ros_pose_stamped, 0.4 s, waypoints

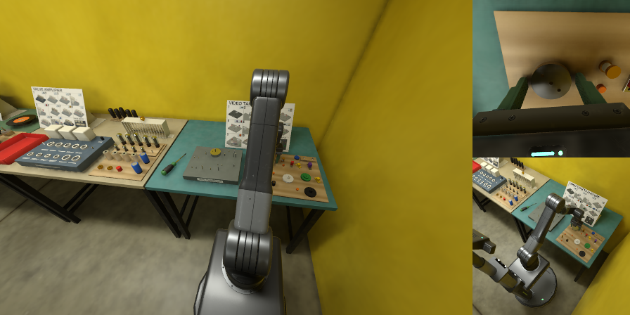R 607 -92 862, 0 0 -100, 8 -100 0, 76. Base. Head 8 43. Camera -86 11 1529, 72 10 -69, 14 -99 0
pose: {position: {x: 0.6067, y: -0.0920, z: 0.8623}, orientation: {x: 0.999, y: 0.040, z: 0.001, w: 0.002}}
gripper: {position: 0.0760}
base: {forward: 0.0000, left: 0.0000, turn_left: 0.000}
head: {pan: 0.141, tilt: 0.759}

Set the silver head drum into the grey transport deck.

pose: {position: {x: 0.6066, y: -0.0922, z: 0.8621}, orientation: {x: 0.999, y: 0.034, z: 0.000, w: 0.001}}
gripper: {position: 0.0512}
head: {pan: 0.130, tilt: 0.755}
